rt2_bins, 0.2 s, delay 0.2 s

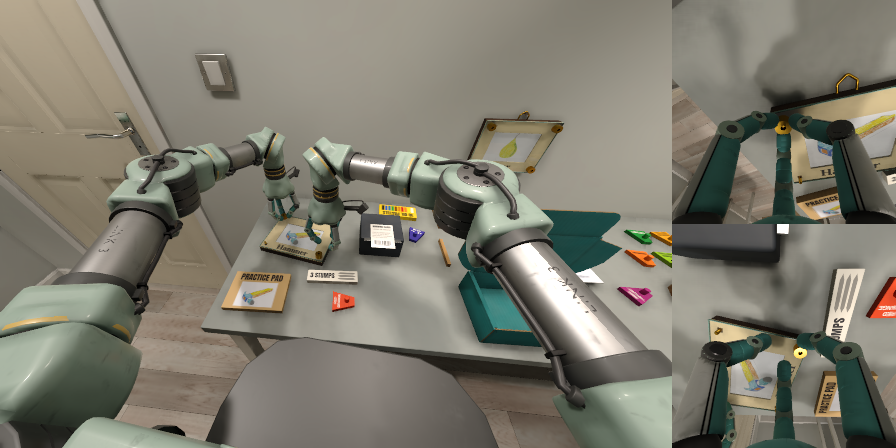R 533 115 68, 0 0 -100, -92 39 0, 34, tips 0 -25 146, 22 13 147, -21 12 147. L 650 291 38, 0 0 -100, 16 -99 0, 14, tips 0 15 146, 13 -8 146, -13 -8 146. Base. Camera 110 17 523, 73 13 -67, 17 -98 0

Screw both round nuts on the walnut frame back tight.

0 126 129 129 128 128 178 194 128 128 128 128 128 128 128 128 128 128 128 128 128 128 128 255 128 128 128 128 128 128 128 128 128 128 128 128
